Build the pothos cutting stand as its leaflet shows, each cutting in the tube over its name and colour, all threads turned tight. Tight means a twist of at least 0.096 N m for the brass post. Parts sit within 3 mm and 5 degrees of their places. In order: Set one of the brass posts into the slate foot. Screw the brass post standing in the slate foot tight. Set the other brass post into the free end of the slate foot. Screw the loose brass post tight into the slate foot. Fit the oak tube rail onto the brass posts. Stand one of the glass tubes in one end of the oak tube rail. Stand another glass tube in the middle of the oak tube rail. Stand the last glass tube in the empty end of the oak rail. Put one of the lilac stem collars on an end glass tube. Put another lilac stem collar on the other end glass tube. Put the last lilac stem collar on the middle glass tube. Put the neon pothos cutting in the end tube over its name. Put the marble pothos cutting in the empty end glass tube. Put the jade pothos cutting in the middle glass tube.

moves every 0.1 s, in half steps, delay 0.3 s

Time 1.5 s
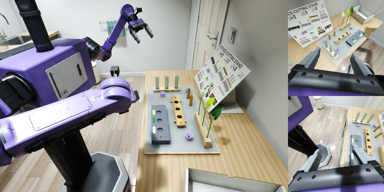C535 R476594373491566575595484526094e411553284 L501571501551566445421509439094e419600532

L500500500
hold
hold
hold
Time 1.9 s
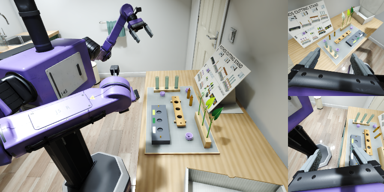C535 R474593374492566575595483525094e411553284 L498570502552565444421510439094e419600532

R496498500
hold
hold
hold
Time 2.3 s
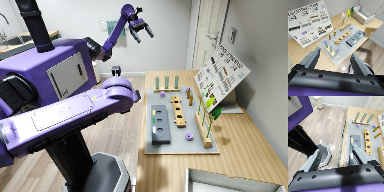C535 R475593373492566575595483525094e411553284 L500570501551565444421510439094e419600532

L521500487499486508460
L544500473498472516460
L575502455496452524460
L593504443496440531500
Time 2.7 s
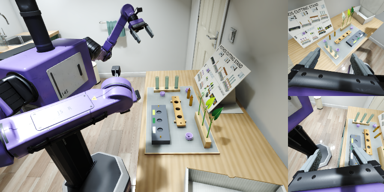C535 R475593373492566575595483525094e411553284 L500570501551565444421510439094e419600532

L602504436494432534500
L606504433494430536500
L603504434494430536500
L603504434494428536500
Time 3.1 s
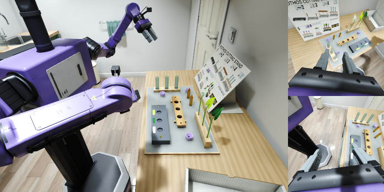C535 R475593373492566575595483525094e411553284 L515571492554575461446495416042e431590535

L601502434494428534500
L601504434494428534500
L598512435494428536500
L594524435494430536500
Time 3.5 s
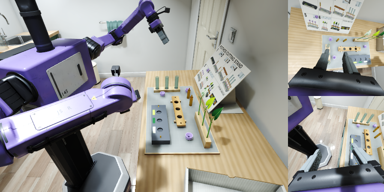C535 R475593374492566575595483525094e411553284 L533572480547586481490484402042e449566534

L584550439493432534500
L570576447494438530500
L553602461495448524500
L537616474496458520500
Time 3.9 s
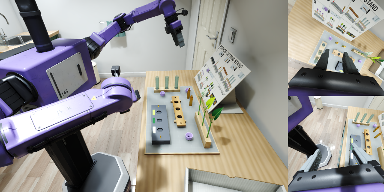C535 R475593373492566575595483525094e411553284 L548574470533594494530483406042e462548523

L522624483497464518500
L517626485496466516500
L517628485496468516500
L517628485496468516500
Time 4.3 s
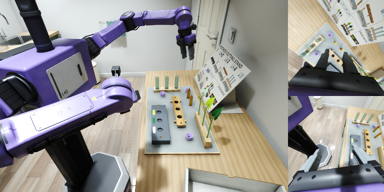C535 R475593373492566575595483525094e411553284 L557592463519598500560488421042e475544508

L516628487498470516500
L514622486498470516500
L512604488497476512500
L508580490496480509500
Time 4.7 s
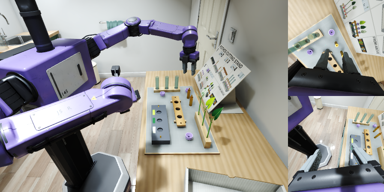C535 R475593373492566575595483525094e411553284 L561618460507600501577495437042e484553500

L507546494
L503520499499494502500
L500504500
hold
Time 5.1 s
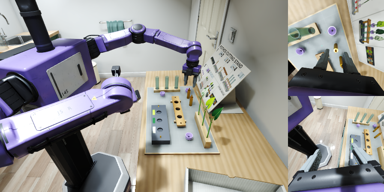C535 R475593373492566575595483525094e411553284 L563632458500600500585500447042e488559494

hold
L498518499
L496536498
L496554498
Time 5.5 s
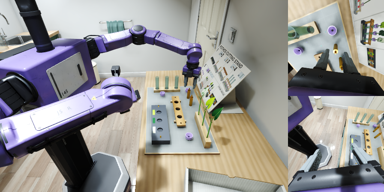C535 R475593373492566575595483525094e411553284 L563634458500600500585500448042e488561493

L496558498
L498554499
L498546499
L500534500
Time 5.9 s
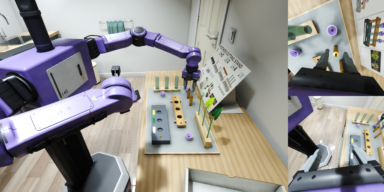C535 R475593373492566575595483525094e411553284 L562640458500600500585500448042e489563493

L500526500
L500514500
hold
hold
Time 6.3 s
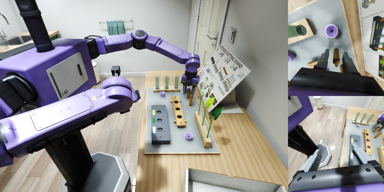C535 R475593373492566575595483525094e411553284 L562649458500600500585500448042e489568491

hold
L500500500500500500460
L500500500500500500460
L500500500500500500475
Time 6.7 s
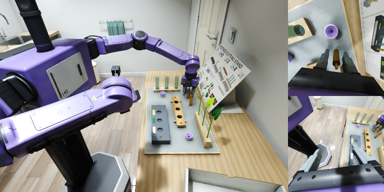C535 R475593373492566575595483525094e411553284 L562650458500600500585500448042e489568491

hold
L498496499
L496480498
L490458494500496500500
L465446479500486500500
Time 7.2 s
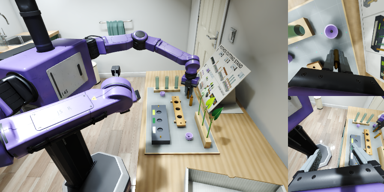C535 R475593373492566575595483525094e411553284 L562650458500600500585500448017e489568491

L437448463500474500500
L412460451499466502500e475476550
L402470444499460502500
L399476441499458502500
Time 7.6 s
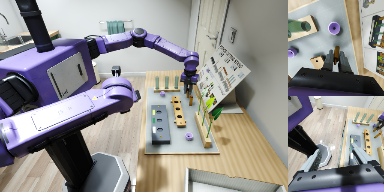C535 R475593373491566575595483525094e411553284 L557642455501600500589500454022e487563496

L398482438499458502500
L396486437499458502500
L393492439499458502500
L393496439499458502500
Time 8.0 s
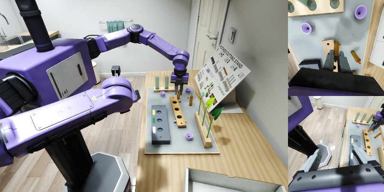C535 R475593374491566575595483525094e411553284 L542638446501600500597499474017e484561502

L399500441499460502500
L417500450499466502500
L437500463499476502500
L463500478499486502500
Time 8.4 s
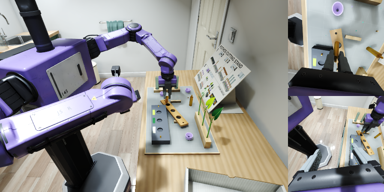C535 R475593373491566575595483525094e411553284 L521636434500600500600500503017e482560505

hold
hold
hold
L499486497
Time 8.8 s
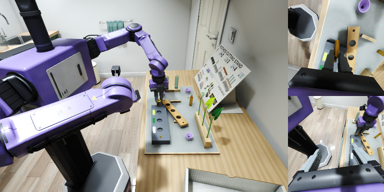C535 R475593374492566575595483525094e411553284 L512636429500600500599500514017e482560505

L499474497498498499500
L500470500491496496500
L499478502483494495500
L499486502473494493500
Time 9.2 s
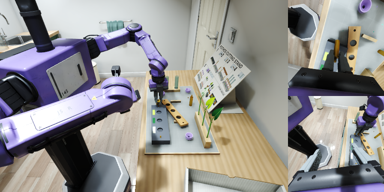C535 R475593373492566575595483525094e411553284 L512635429500600499599500515017e482559505

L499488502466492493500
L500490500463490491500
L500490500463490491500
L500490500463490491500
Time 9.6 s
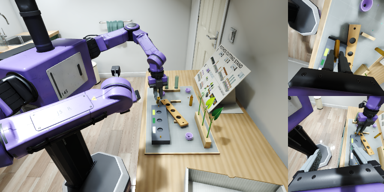C535 R475593373492566575595483525094e411553284 L512631429504599485598499519017e477561513

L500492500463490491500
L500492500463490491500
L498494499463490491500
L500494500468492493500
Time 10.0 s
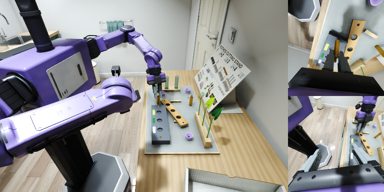C535 R475593373492566575595483525094e411553284 L512630429511592463597499525017e467566522

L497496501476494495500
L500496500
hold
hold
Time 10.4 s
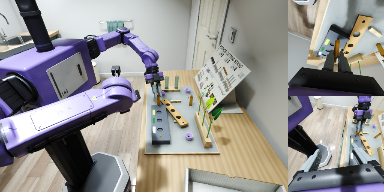C535 R475593374492566575595483525094e411553284 L512629429517583447595500530017e460568528

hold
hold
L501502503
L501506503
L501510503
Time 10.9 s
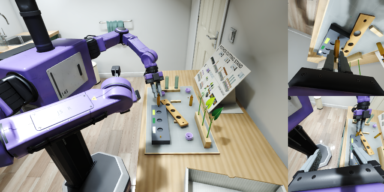C535 R475593373492566575595483525094e411553284 L512629429518581445595500531017e458569529

L500512500
L500512500
L500510500
L500508500
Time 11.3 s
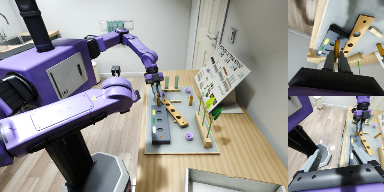C535 R475593373492566575595483525094e411553284 L513630429518581445595500531017e458569529

L500510500
hold
hold
hold
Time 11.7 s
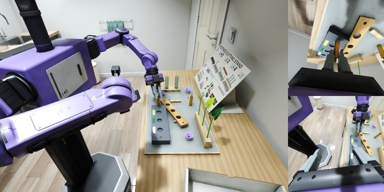C535 R475593373492566575595483525094e411553284 L513632429518581445595500531017e459569529

L500502500
L500504500
hold
hold
hold
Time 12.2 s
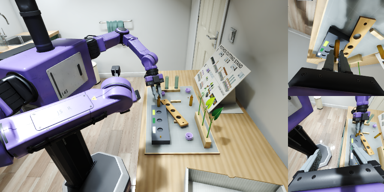C535 R475593374492566575595483525094e411553284 L513633430518581445595500531017e459569529

L501504498500500500516
hold
hold
L500500500
L498490506
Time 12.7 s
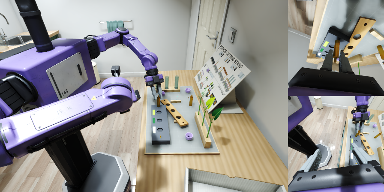C535 R475593374492566575595483525094e411553284 L513633429518582445595500531033e459569529

L493476517
L492462525504502502500
L489454528509504504500
L493460517526508506500
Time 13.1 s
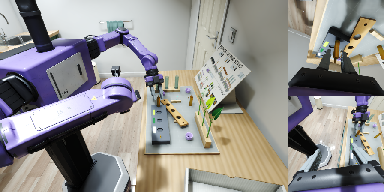C535 R475593373492566575595483525094e411553284 L513633430518581445595500531033e459569529

L500474500547512511500
L504490484563516515500
L508496475569518518500
L507498477563516515509e603456398
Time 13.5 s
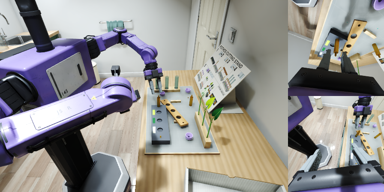C535 R475593374492566575595483525094e411553284 L511625434513589456596499527033e459567528

L506498481552514511500e580464406
L503498488534510506500
L502498494518506503500
hold
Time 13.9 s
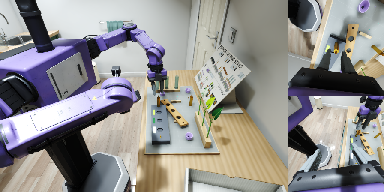C535 R475593373492566575595483525094e411554284 L512625430502600492599500517042e477560511

hold
hold
hold
hold
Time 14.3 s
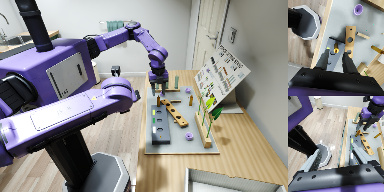C535 R475593373492566575595483525094e411553284 L512625429500600499599500514042e481558506

hold
L499520502
L499538502
L499556502
L500560500
L500556500
L498548499
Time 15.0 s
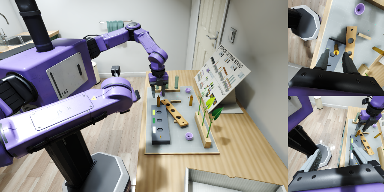C535 R475593373492566575595483525094e411553284 L512629429500600499599500514042e481559506

L500536500
L500528500
L500516500
hold
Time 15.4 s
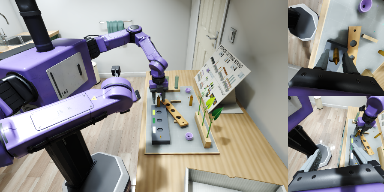C535 R475593373492566575595483525094e411553284 L512639429500600500599500514042e482563505

hold
hold
L500498500500498500460
L500498500500498500460
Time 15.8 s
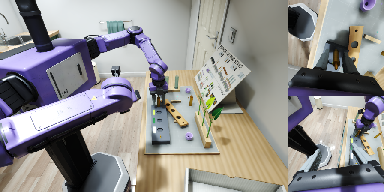C535 R475593373492566575595483525094e411553284 L512641429500600499599500514042e482564505

L500500500500500500470
hold
hold
hold
L498502499500506500500
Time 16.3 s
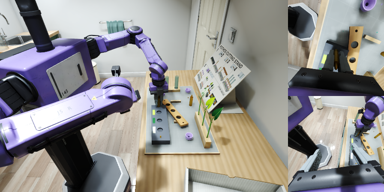C535 R475593373492566575595483525094e411553284 L513641429500600499599500514017e482564505

L498502499500542500500
L498502499500584500500
L498502499500616500500
L498502499500624500500
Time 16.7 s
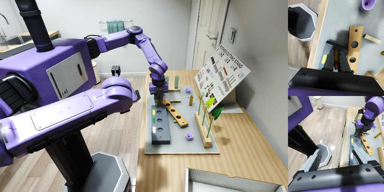C535 R475593373492566575595483525094e411553284 L513641429500600499599500512017e482564505

L500502500501626498500
L500502500501626498500
L500502500501628498500
L500502500501626498500
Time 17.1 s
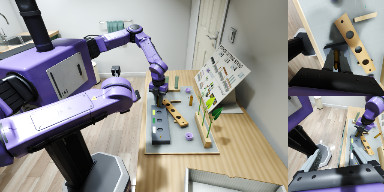C535 R475593374492566575595483525094e411553284 L512641429500600500580500440017e483561504

L500502500501626498500
L500502500501626498500
L500502500501626498500e501496498
L500502500498626499500
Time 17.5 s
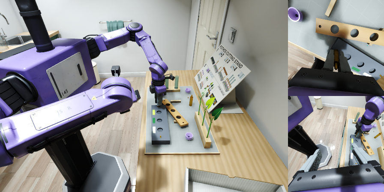C535 R475593373492566575595483525094e411553284 L512641430499600500514500401017e483558503

L500502500498624499500
L500502500498624499500
L498502499498624499500
L498502499498626499500
